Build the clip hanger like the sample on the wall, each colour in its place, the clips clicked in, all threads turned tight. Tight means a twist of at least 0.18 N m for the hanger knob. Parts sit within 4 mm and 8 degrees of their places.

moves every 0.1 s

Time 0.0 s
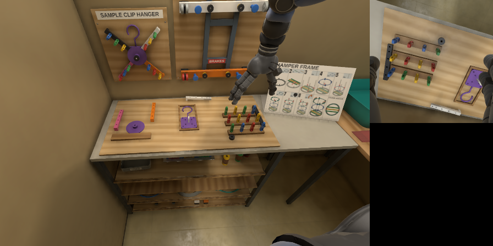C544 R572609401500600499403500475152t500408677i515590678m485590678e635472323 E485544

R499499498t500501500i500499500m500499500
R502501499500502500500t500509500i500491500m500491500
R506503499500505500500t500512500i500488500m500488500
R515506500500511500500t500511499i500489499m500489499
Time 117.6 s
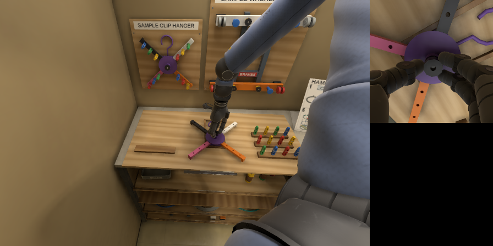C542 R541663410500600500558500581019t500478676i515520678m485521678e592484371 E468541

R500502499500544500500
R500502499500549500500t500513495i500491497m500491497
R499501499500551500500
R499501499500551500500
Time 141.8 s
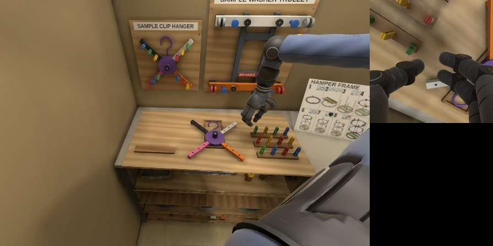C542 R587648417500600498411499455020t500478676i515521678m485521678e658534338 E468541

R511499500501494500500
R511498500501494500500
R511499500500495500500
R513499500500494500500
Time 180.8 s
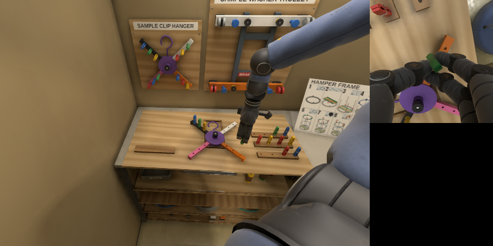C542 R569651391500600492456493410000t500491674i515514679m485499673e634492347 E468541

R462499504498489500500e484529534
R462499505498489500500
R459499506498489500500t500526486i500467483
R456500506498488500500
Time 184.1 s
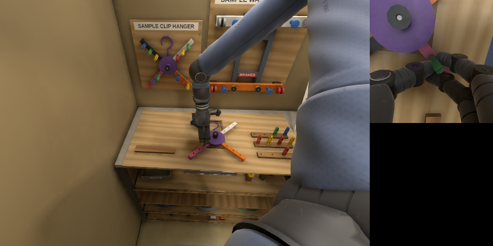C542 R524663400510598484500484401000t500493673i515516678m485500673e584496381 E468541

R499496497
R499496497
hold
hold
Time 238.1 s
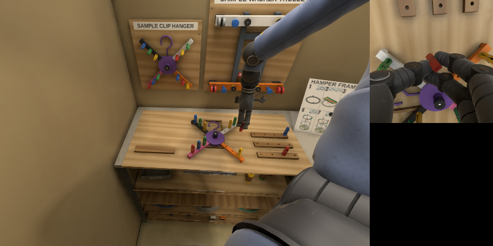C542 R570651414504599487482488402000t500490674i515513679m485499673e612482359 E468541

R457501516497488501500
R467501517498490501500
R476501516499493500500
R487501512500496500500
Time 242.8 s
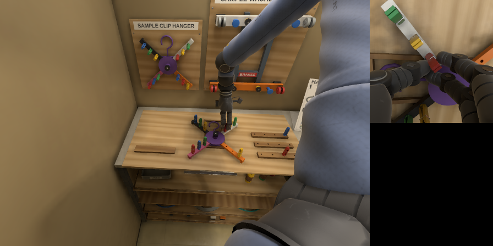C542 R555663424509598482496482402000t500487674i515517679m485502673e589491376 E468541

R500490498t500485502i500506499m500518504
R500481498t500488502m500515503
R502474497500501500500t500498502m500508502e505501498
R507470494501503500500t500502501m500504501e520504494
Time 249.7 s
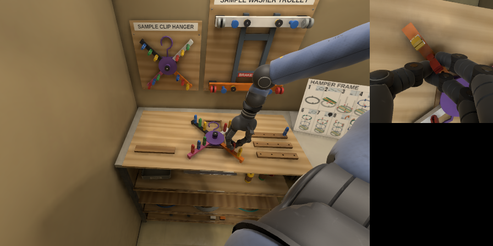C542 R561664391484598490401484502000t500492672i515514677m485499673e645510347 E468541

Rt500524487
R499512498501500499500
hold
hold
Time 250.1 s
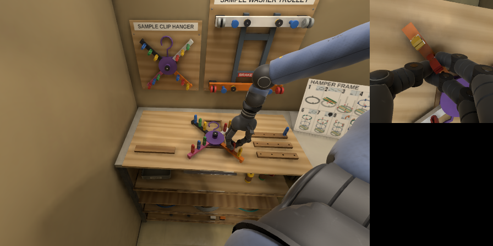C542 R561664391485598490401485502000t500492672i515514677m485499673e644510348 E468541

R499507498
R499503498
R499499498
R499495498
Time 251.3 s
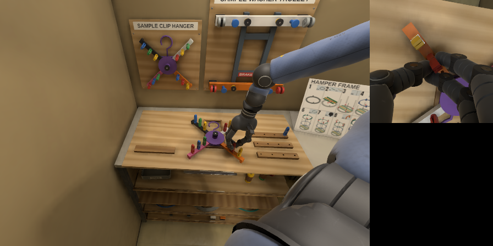C542 R560663389485598491401485502000t500490674i515515678m485500674e644509346 E468541

R499501498t500498500i500502500m500502500
R498502498t500497500i500503500m500503500
R498500498t500496500i500504500m500504500
R498495498t500487502i500508500m500517503
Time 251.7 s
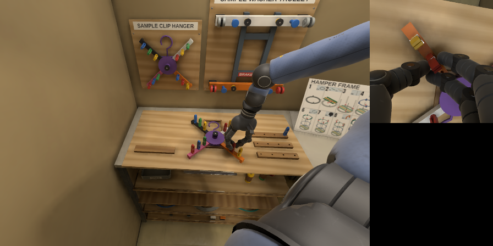C542 R560663389485598491401485502000t500487674i515518679m485502673e644509346 E468541

R499489498t500485503i500506500m500518504
R499481498t500489502i500503499m500515503
R500474499t500498501m500509502e497488497
R504468501500498500500
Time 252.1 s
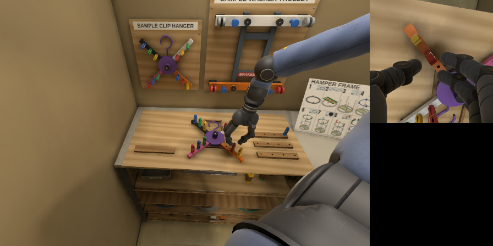C542 R560654390485598491401485502025t500474676i515523678m485521677e644503343 E468541

R510465502500496499500t500503500i500498500m500501501
R520470505500493499500i500498500m500498500
R529477510501490499500t500508497i500493498m500493498
R539486514502487498500t500503500i500499500m500498500e492486498
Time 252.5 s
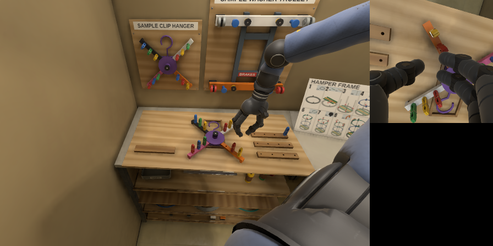C542 R568643392487599490401486492019t500478676i515520677m485519677e644491335 E468541

R546493517502484497500t500507498i500495499m500495499e490488503
R551498519502483497500t500497502i500502501m500503501e491493506
R553499519502482497500e492497508
R554499519503482497500i500503501m500504501e492499510
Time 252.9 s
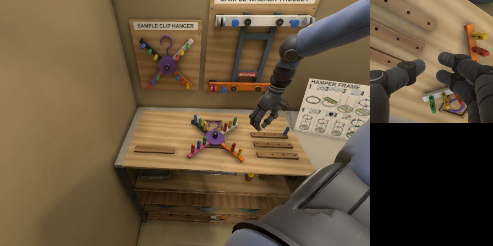C542 R593642402493599490407490464018t500479676i515520677m485519678e640483331 E468541

R554499518503482497500e492501511
R554499519504482497500e492503513
R554500518504482497500e493506515
R552500518504482498500e494509517
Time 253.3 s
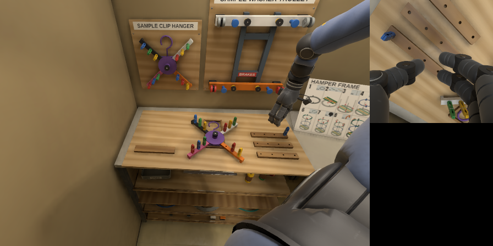C542 R614642410497600493418494443020t500478677i515521678m485521678e637478330 E468541

R549503517503483498500
R543509514503486498500
R534514511503489499500
R523517507502492499500
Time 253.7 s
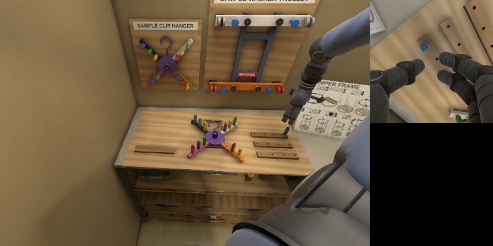C542 R635647417499600497434497425020t500478677i515521678m485521678e637480332 E468541

R514517504502495499500
R505514502
R500510499
R499505498
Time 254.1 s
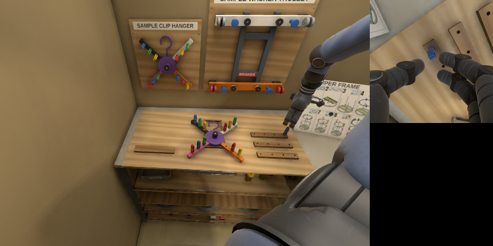C542 R637652418500600498436498423020t500478677i515521678m485521678e638484334 E468541

hold
hold
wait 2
R499505499500501500500
R499511499500502500500
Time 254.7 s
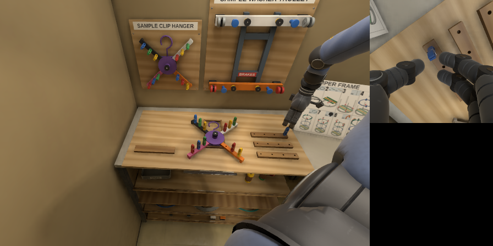C542 R637654418500600498435498424020t500478677i515521678m485521678e639485335 E468541

R499519499
R499524499500501499500t500505500i500496500m500496500
R500522499m500495500e502533523
R500514498t500506500i500496500
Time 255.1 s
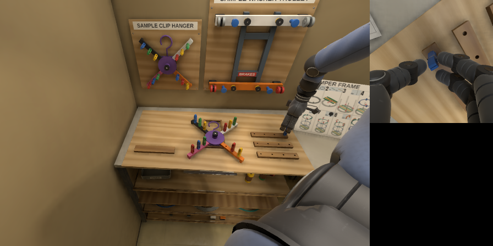C542 R637663418500600497434498425012t500482677i515518678m485517678e640492338 E468541

R499506498t500505500i500496500m500495500
Rt500505500i500496500m500495500
Rt500505500i500495500m500495500
R499498499t500501500i500501500m500495500
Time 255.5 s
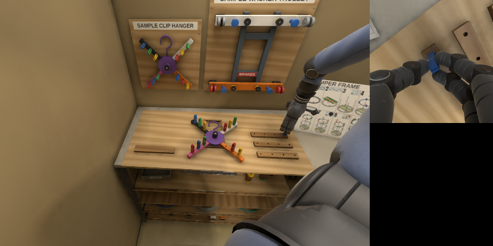C542 R637664418500600498434499425004t500487677i515515679m485512678e640493339 E468541

R499495499i500500499m500495500
R498490499t500503499i500498499m500500499
R496484498500501500500t500515494i500488496m500492496
R493479497500502500500t500526486i500479491m500484491
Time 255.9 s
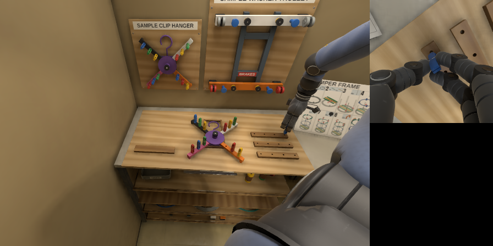C542 R636660418500600498433499426000t500490676i515516678m485506676e640490338 E468541

R485477495499504501500t500532480i500471486m500478488
R476479493498507501500t500528483m500483491
R465484490498510501500i500470486
R458489488498512501500e498512514
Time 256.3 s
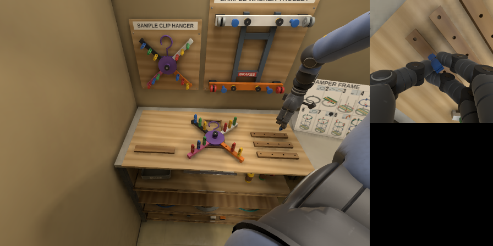C542 R627652415499600496426497433000t500492675i515516678m485501673e639485334 E468541

R451494486497514501500
R447498486497515502500
R445500485497516502500
R445500485497516502500e502526519
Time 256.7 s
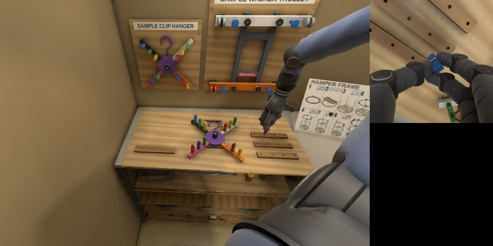C542 R602651409496600493411493454000t500492675i515516678m485501673e640488336 E468541

R445499485497516503500
R445499484497516503500
R446499484498516503500
R446500485498515503500t500526484i500469485e501531521
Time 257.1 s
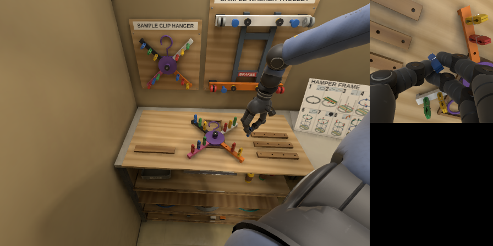C542 R578651403490599491403489477000t500492675i515516678m485501673e642495339 E468541

R448500485498515503500e499530522
R452501486498514503500e498529521
R460501488499512503500
R469501490499509503500
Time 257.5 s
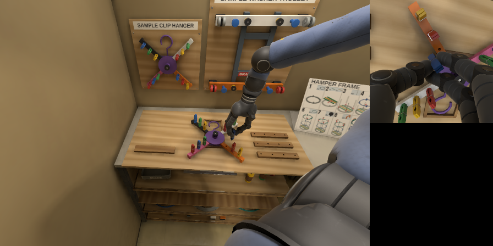C542 R560651399486599491401486495000t500492675i515516678m485501673e642502345 E468541

R479500493499506502500
R487501495499504501500
R494501497
R498500498500500501500
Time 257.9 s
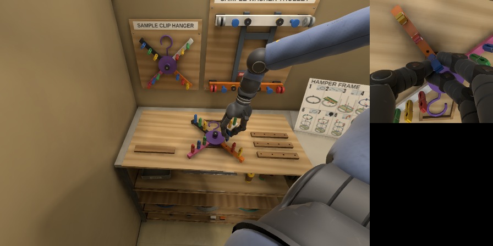C542 R554652397484598491401484502000t500492675i515516678m485501673e642505347 E468541

hold
R500499498
R500500498
R500503497
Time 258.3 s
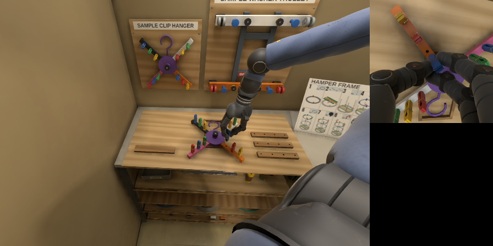C542 R554652398484598491401484501000t500492675i515516678m485501673e642506347 E468541

R501508497500500499500t500526485i500468484
R502514497
R501517497
R501518497
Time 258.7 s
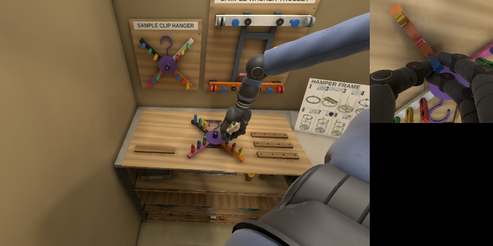C542 R555658397485598491401485501000t500492675i515516678m485501673e642509349 E468541

R500517498
R500515498
R499513498
R500513498t500528482i500472487
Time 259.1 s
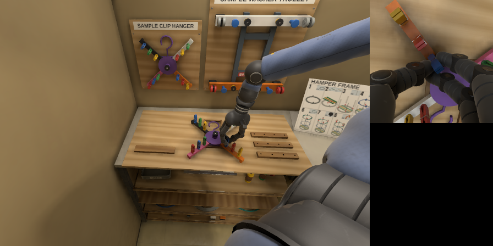C542 R555663397484598491401484501000t500493675i515516678m485501673e641513351 E468541

R500514498
R500514498
hold
Rt500526485i500471488
hold
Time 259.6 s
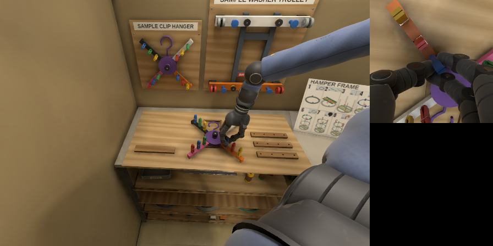C542 R555664398484598490401484501000t500494673i515517677m485501674e641514353 E468541

R499511498
R499507498e492504510
R499503498e492502509
R499499498e494503507
R499496498501501499500e497503505
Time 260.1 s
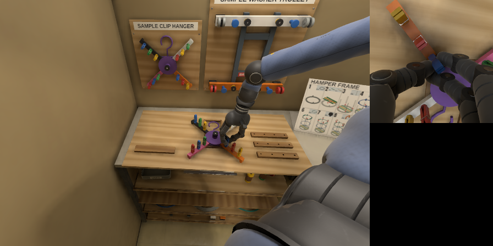C542 R555663398484598490401484501000t500494674i515517678m485501674e641512352 E468541

R499496498e497504505
hold
R499497497
hold
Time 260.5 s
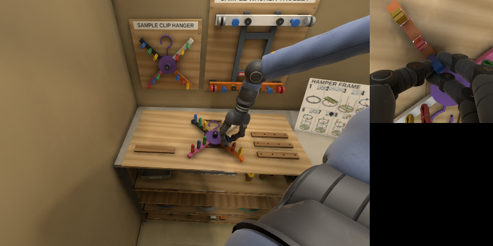C542 R555662397485598491401485502000t500493674i515517678m485501673e641511351 E468541

hold
R500501498t500521488i500478491m500489494
R500502498t500507496i500492497m500496498
R499502498t500499500i500501500m500501500
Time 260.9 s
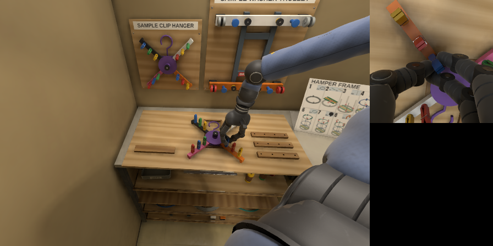C542 R555663397485598491401485502000t500493674i515517678m485501674e641512351 E468541

Rt500498500i500502500m500502500
Rt500497500i500503500m500503500
R498500498t500496500i500504500m500504500
R498496498t500486502i500509500m500515503
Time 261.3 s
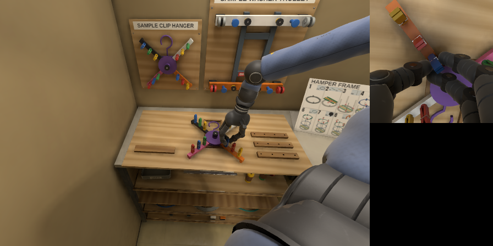C542 R554663397485598491401485502001t500489674i515520679m485504674e640512351 E468541

R499491498t500484502i500507500m500516504
R499483499i500502499m500514503
R496477501501499499500t500496501i500497500m500508502
R490476507502498497500i500497500
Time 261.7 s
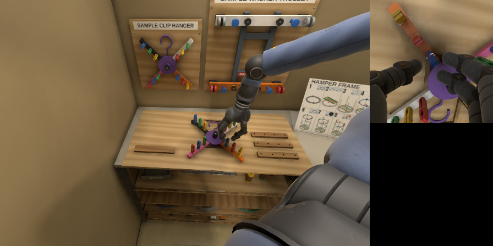C542 R554658397485599491401485502025t500474676i515526678m485520677e640508349 E468541

R484477513503497495500t500496500i500504500m500508501
R479484517503496494500t500494500i500506500m500508501
R477492519504495493500m500507500
R479500518504496494500
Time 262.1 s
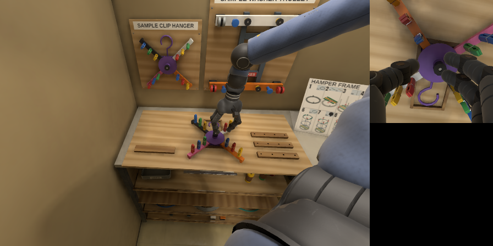C542 R546650405495600496400495495036t500469677i515529678m485528678e625497358 E468541

R482504515504497495500
R488506508503498497500
R494505503502499499500
R498502500
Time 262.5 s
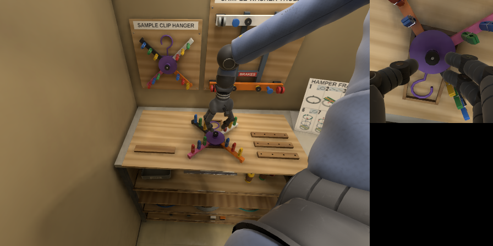C542 R542652410500600500400500491038t500469677i515530678m485530678e614494365 E468541

R499501499
hold
hold
R499504498
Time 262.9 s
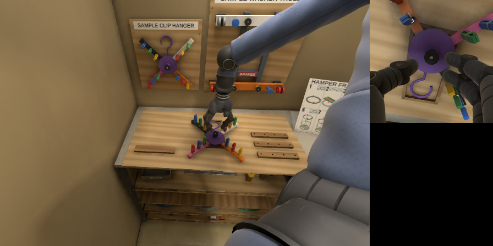C542 R541653411500600500400500491038t500469677i515530678m485530678e614495365 E468541

R500510498
R500516499
R500518499
R500517498
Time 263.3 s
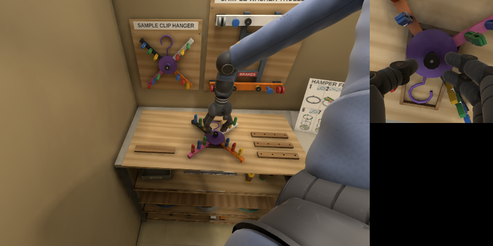C542 R541659411500600500400500491038t500469677i515530678m485530678e612498368 E468541

R499513498t500505500i500495500m500496500
R499508498i500494500m500495500
R499505498t500505500i500494500
Rt500505500i500494500m500495500
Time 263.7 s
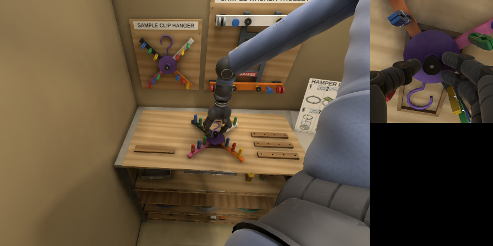C542 R541663411500600500400500491029t500473677i515524678m485526678e611500370 E468541

Rt500505500i500494500m500495500
Rt500505500i500494500m500495500
Rt500500499i500494500m500495500
Rt500500499i500494499m500495500
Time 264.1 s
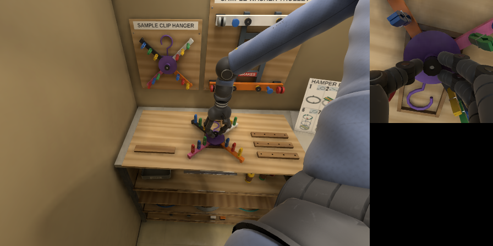C542 R541663411500600500400500491020t500477677i515519679m485520678e611500370 E468541

Ri500499499m500495500
Rt500505499i500495498m500497499
Rt500517494i500487495m500489496
Rt500523491i500482493m500485494
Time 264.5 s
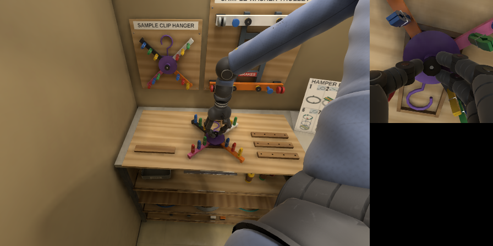C542 R541664411500600500400500491016t500478676i515516678m485517678e612500370 E468541

R500500498500502500500m500485494
R500501498500515500500i500483493m500485493
R499503498500529500500
R499503498500536500500t500524489i500481492m500482492
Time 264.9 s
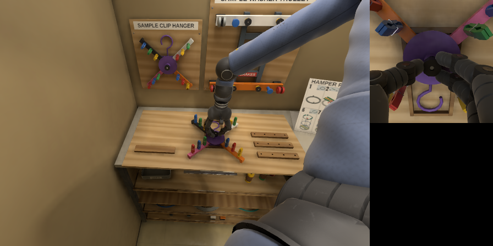C542 R541664411500600500402500519015t500478676i515515678m485517677e613503370 E468541

R500503498500535500500t500527488i500479491m500480492
R500503498500523500500t500529486i500477490m500478491
hold
hold
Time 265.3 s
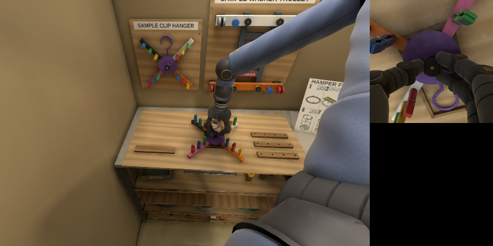C542 R541664411500600500410500544015t500479676i515515677m485517677e615505370 E468541

hold
R499502498500515500500
R499502498500526500500
R500502498500520500500
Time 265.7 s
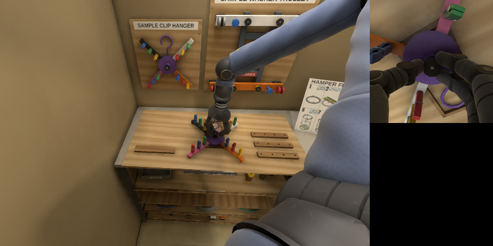C542 R541664411500600500422500562015t500479676i515515677m485518677e616507370 E468541

hold
hold
R500501498500500499500t500522490i500483493m500482493
R500500498500499500500t500508497i500494498m500494498
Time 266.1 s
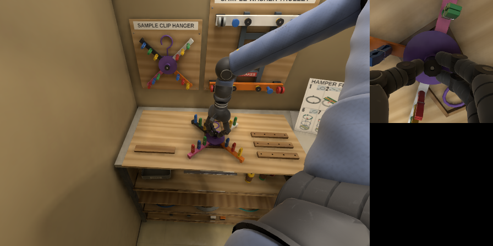C542 R541664410500600500422500562015t500478676i515515678m485518678e617507370 E468541

R500500498500500500500t500499500i500501500m500501500
R500500498t500498500i500502500m500502500
Rt500497500i500503500m500503500
R500499498t500497500i500504500m500503500
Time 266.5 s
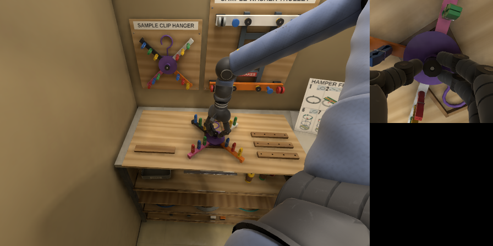C542 R541664410500600500422500563022t500475676i515518678m485521678e617507369 E468541

R500495498t500491500i500514500m500510500e494501505
R500489499t500493500i500516500m500510500e495498503
R499479499t500496500m500506500e499497499
R499471498i500503500
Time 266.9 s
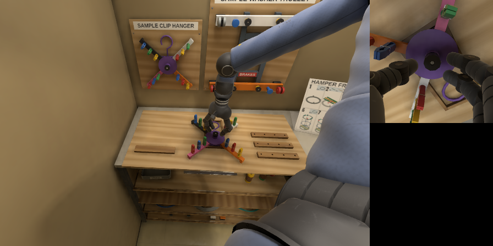C542 R541658410500600500422500563041t500468676i515533678m485530678e618504367 E468541

R499461497i500498500
R500455497
R502453496
R506456494t500495500i500505500m500505500
